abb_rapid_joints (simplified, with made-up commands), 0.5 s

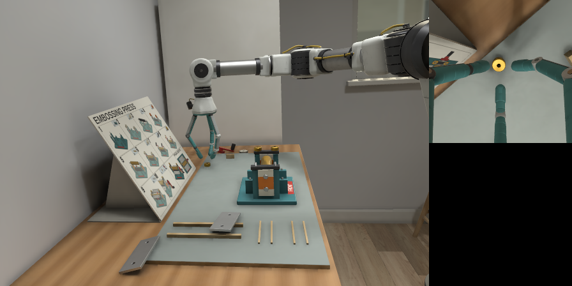R joints 86 68 -79 69 -94 91 -9, 576 -516 50, -1 0 -100, -99 -17 1, 34, tips 0 -23 199, 20 12 199, -20 11 199. Torso joints 279. Base. Camera 556 721 379, -1 -97 -23, -100 2 -6
MoveAbsJ [86.2,68.4,-79.1,69.4,-94.3,90.9,-9.3], v10, fine, tool0;
g_MoveTo 33.9;
Set_thumb [0.0,-23.4,199.5];
Set_index [20.3,12.1,199.0];
Set_middle [-20.1,11.4,199.3];
Set_torso [278.6];
Set_base [0.0,0.0,0.0];

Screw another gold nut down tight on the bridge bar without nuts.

MoveAbsJ [85.9,68.3,-79.2,69.2,-94.6,90.1,-9.9], v10, fine, tool0;
g_MoveTo 34.5;
Set_thumb [0.0,-23.6,199.5];
Set_index [20.5,12.3,199.1];
Set_middle [-20.4,11.5,199.3];
